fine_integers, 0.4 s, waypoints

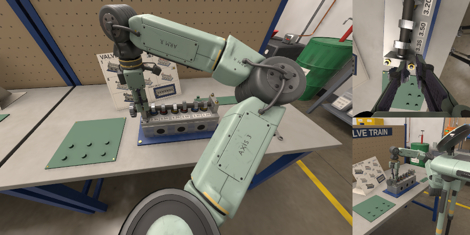R 607 77 174, 0 0 -100, -98 -18 0, 21. Base. Head -7 45. Camera 237 -10 459, 70 -9 -70, -12 -99 0
60655,7676,17447,24125,-20114,-18,2050,0,0,0,-1218,7812

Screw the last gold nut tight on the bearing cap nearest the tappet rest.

60777,7699,17507,27842,-14534,-5,2052,-10,-6,0,-1207,7806
